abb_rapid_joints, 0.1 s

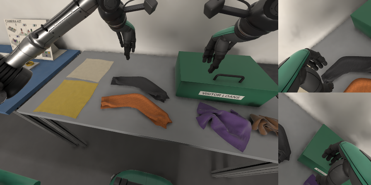R joints 89 51 -60 118 63 -95 58, 507 -155 263, -1 1 -100, 100 1 -1, 47, tips 14 16 124, 21 78 125, 4 78 125, -13 78 122, -27 80 109. L joints 88 44 -59 109 58 -95 54, 546 141 263, 0 2 -100, -100 0 0, 47, tips 15 -16 124, 21 -77 125, 4 -78 125, -13 -78 122, -27 -80 109. Torso joints 230. Base. Head 12 40. Camera 146 14 478, 65 16 -74, 20 -98 -3
T_ROB_R: MoveAbsJ [89.2,51.2,-60.1,117.7,63.0,-94.7,57.6], vmax, fine, tool0;
T_ROB_R: g_MoveTo 46.6;
T_ROB_R: Set_thumb [14.5,16.1,124.5];
T_ROB_R: Set_index [21.0,77.8,125.4];
T_ROB_R: Set_middle [4.2,77.7,124.9];
T_ROB_R: Set_ring [-13.0,77.9,121.9];
T_ROB_R: Set_little [-27.5,79.9,109.5];
T_ROB_L: MoveAbsJ [87.9,44.1,-59.1,108.7,57.5,-95.4,53.8], vmax, fine, tool0;
T_ROB_L: g_MoveTo 46.7;
T_ROB_L: Set_thumb [14.7,-15.9,124.3];
T_ROB_L: Set_index [21.0,-77.4,125.2];
T_ROB_L: Set_middle [4.2,-77.9,125.0];
T_ROB_L: Set_ring [-12.7,-78.2,121.9];
T_ROB_L: Set_little [-27.4,-80.3,109.2];
Set_torso [229.6];
Set_base [0.0,0.0,0.0];
Set_head [11.5,40.1];

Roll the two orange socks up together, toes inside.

T_ROB_R: MoveAbsJ [89.6,50.6,-60.2,118.1,62.9,-95.5,58.4], vmax, fine, tool0;
T_ROB_R: g_MoveTo 46.8;
T_ROB_R: Set_thumb [14.6,15.9,124.5];
T_ROB_R: Set_middle [4.2,77.8,124.9];
T_ROB_R: Set_ring [-12.9,78.0,121.9];
T_ROB_R: Set_little [-27.4,80.0,109.5];
T_ROB_L: MoveAbsJ [87.6,45.2,-58.6,109.6,58.0,-95.2,53.8], vmax, fine, tool0;
T_ROB_L: g_MoveTo 46.9;
T_ROB_L: Set_thumb [14.8,-15.7,124.3];
T_ROB_L: Set_ring [-12.6,-78.3,121.9];
T_ROB_L: Set_little [-27.4,-80.4,109.2];
Set_base [11.4,-18.0,0.0];
